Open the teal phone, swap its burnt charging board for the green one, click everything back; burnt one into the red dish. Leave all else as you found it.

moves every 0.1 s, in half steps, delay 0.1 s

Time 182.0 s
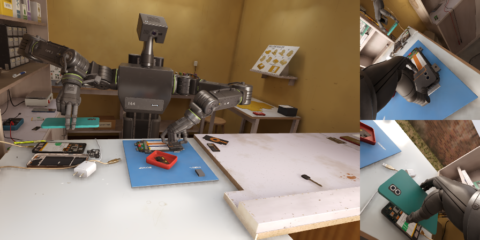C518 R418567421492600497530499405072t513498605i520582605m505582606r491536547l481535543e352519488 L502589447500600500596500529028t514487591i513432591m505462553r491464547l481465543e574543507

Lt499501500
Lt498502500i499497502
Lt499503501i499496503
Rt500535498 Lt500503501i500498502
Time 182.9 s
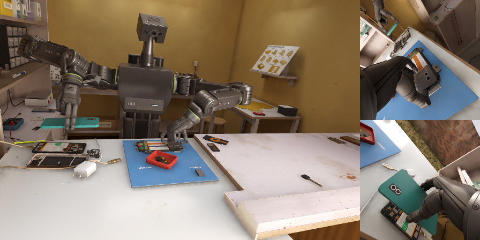C518 R418567421492600497530499405072t513498605i519582605m505582606r491536547l481535543e351519488 L502588446500600500596500529033t513492592i513429593m505462553r491464547l481465543e574543507

L540468503t500499499i500503498m500501509r501502508l501502507
L569468504500502500500t500495498i500505498e520494533
L594474502e523496540
Rt500534498m501483499 L610482504500504500500i500505500e526500546
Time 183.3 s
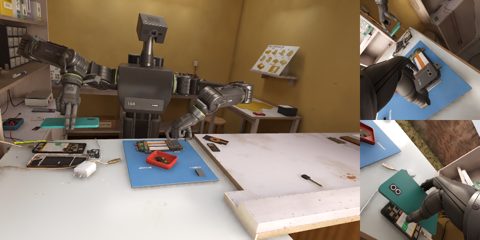C518 R418567421493600497530499405072t513498605i519582605m505582606r491536547l481535543e351519488 L510584447500600500596500528029t513489591i513432591m505464561r492466554l482467549e577542512

L616490503t501497500i500501500
L614494504500504500500t501496500i501504500
L608500504t500499500i500502500
L590504503501504497500t500499500i500503500
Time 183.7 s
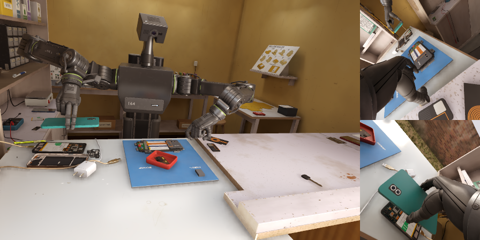C518 R418567421492600497530499405072t512498605i520582605m506582606r491536547l481535543e351519488 L529582447499600500596501526023t513485590i514436591m505463562r492466555l482467550e581543519

L569508504t500494499i501507498m500500498r500500498l500500499
L540506503t500501500i500501500m500500501r500501500l500500501
Lt501495499i501505499m500500499r500500499l500500499
L505500502t500502500i499496501m500500501r500500501l500500501
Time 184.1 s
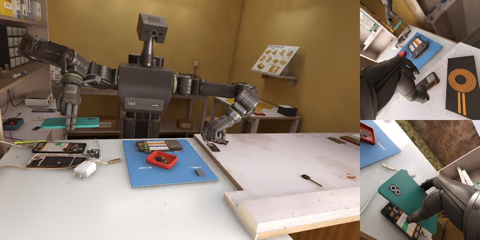C518 R418567421492600497530499405072t512498605i520582605m506582606r491536547l481535543e351519488 L540583447500600500597500525018t513483590i514440591m505464562r492466554l482467550e582544522

hold
Lt500502501m500500501
hold
L499504503
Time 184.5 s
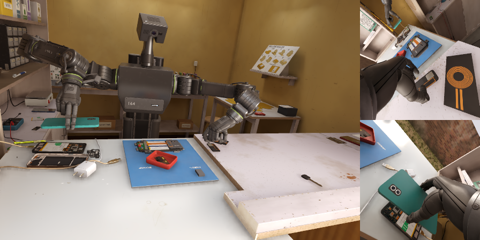C518 R418567421492600497530499405072t512498605i520582605m506582606r491536547l481535543e351519488 L540583447500600500597500525021t513484591i514437591m505464562r492466555l482467550e582544522

L499514503
L499520503
L499522503
L501518502
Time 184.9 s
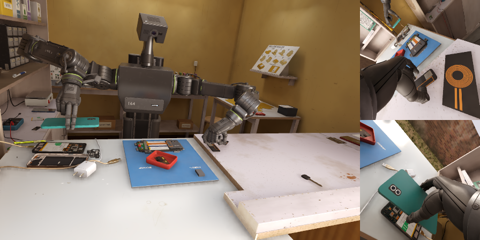C518 R418567421492600497530499405072t512498605i520582605m506582606r491536547l481535543e352519488 L540586447500600500597500525021t514484591i514437591m505463562r492466555l482467550e582545522

L498514501
L498508501498500501500
L498504501
hold
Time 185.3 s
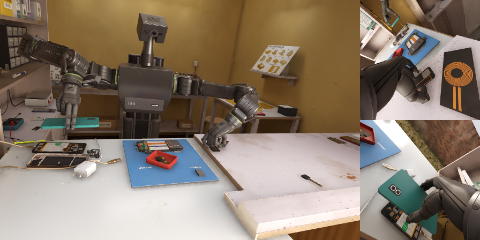C518 R418567421492600497530499405072t512498605i520582605m506582606r491536547l481535543e351519488 L540588447500600500597500525021t514484591i514437591m505463562r492466555l482467550e582546522

hold
Lt501494500i501505501
Rt502534498m499483499 Lt501488500i501511501
Lt501490500i501510501
Lt500498498i500503498m500500499l500500499
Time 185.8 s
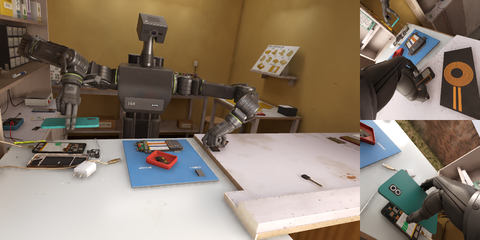C518 R418567421492600497530499405072t512498605i519582605m505582606r491536547l481535543e352519488 L540588447500600500597500525015t514480592i514440593m505463562r492466555l482467550e582546522

Lt500497497m500500498r500500498l500500498
Lm500500497
Lt501495498i501504498r500500497l501500498
Lm500500498
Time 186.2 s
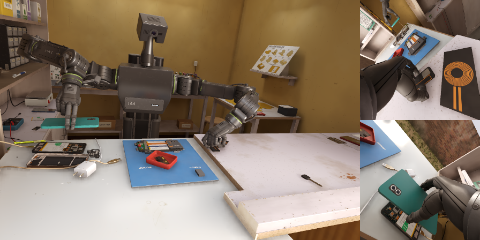C518 R418567421492600497530499405072t512498605i519582605m505582606r491536547l481535543e352519488 L540588447500600500597500525016t514480590i514440591m505463560r492466553l482467549e582546522

hold
Lt500495499i500505499m500500498l500499499
L496496502t500494499i501506499r499499498
L480486500
L457474496500498500500t500492498i501507498m500500498l500500498e491486480
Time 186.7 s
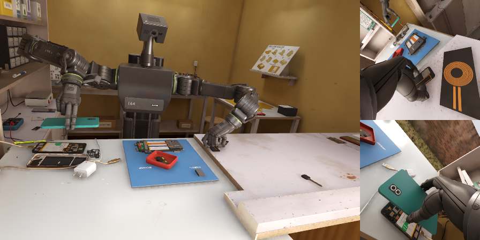C518 R418567421492600497530499405072t512498605i519582605m505582606r491536547l481535543e352519488 L540588447500600500597500525016t514480591i514440591m505463558r492465551l482466547e582546521

L423470491500496500500t501491497i501508497r500499498l500500498e485476469
L392472487500494500500
L374478484500494500500t501490496i502510496m500499498r500499498l500499498
L367482482500494500500
